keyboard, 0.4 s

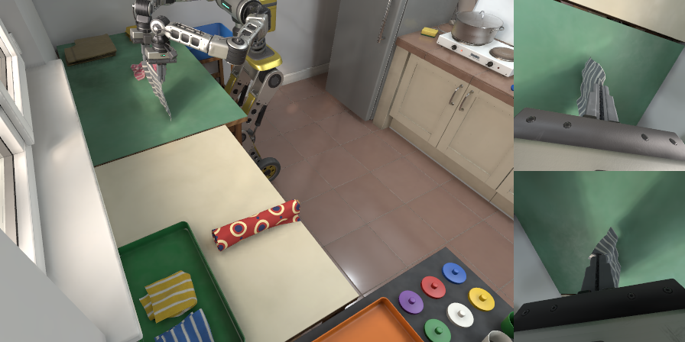R -493 700 1386, -16 98 -10, 84 19 50, 2. L -389 701 1210, -17 98 -9, -85 -19 -48, 3. Base. Camera 919, 0 72 70, 100 0 0

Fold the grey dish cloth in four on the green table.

R> a41 r21 s14 k1 j3 z3 L> a39 r21 s17 k2 j3 z3
